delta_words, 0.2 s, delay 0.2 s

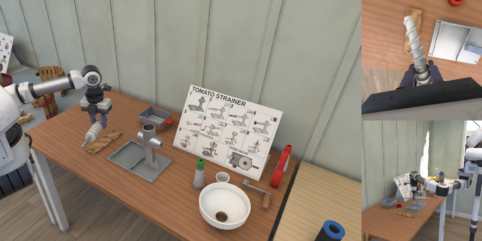R -320 651 898, -1 100 0, 99 1 -15, 35. Base. Camera 814, 2 57 82, 100 -4 0

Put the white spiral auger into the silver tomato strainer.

R right 2 up 11 near 8 ccw 23 close 35
